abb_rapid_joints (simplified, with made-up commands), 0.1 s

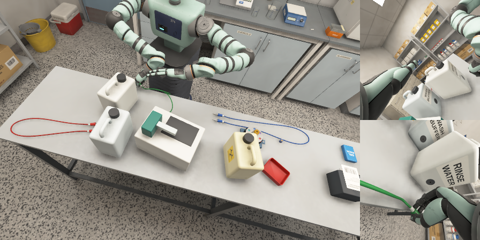R joints 106 14 -94 88 115 -125 154, 459 29 25, -12 -30 -95, 93 -36 0, 9, tips 13 27 104, 21 48 106, 5 49 105. L joints 66 84 -41 97 144 -53 -23, 547 245 243, 26 -39 -88, -49 73 -47, 25, tips 47 -87 62, 23 -121 81, 4 -129 86. Torso joints 237. Base. Camera 1040 527 853, -50 -18 -85, -48 87 11
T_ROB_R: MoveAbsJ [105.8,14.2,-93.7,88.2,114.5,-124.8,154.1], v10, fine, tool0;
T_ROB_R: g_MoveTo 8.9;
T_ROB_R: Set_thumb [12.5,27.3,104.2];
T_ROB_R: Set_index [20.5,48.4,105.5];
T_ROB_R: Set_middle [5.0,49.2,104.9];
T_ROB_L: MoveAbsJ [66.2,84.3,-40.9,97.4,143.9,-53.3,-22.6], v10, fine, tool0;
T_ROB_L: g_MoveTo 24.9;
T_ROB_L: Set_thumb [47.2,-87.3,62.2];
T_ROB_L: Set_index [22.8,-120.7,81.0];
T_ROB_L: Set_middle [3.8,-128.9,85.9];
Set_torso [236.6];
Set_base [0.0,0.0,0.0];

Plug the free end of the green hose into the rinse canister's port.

T_ROB_R: MoveAbsJ [107.3,15.2,-92.4,89.0,116.9,-126.5,154.3], v150, fine, tool0;
T_ROB_R: g_MoveTo 0.0;
T_ROB_R: Set_thumb [14.5,40.3,100.2];
T_ROB_R: Set_index [18.4,40.5,103.5];
T_ROB_R: Set_middle [5.0,43.2,102.9];
T_ROB_L: MoveAbsJ [66.3,84.3,-41.0,97.4,143.9,-53.3,-22.6], v10, fine, tool0;
T_ROB_L: g_MoveTo 25.0;
T_ROB_L: Set_thumb [47.0,-87.4,62.2];
T_ROB_L: Set_index [22.7,-120.8,80.9];
T_ROB_L: Set_middle [3.2,-128.7,85.2];
Set_base [0.0,-0.1,0.0];
